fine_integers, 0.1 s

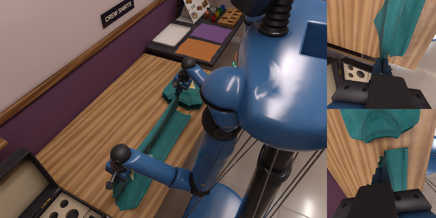R 453 -298 186, 26 0 -97, -97 0 -26, 5. L 451 320 186, 26 0 -97, -97 0 -26, 7. Base. Camera -8 702 1144, 35 -62 -70, -89 -46 -3
45290,-29770,18600,-20829,20787,-2732,484,45127,31981,18578,-20843,20819,-2723,732,0,0,0

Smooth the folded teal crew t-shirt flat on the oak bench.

45218,-29815,20371,-20832,20790,-2731,640,45143,31981,20350,-20843,20816,-2721,624,2,8,0
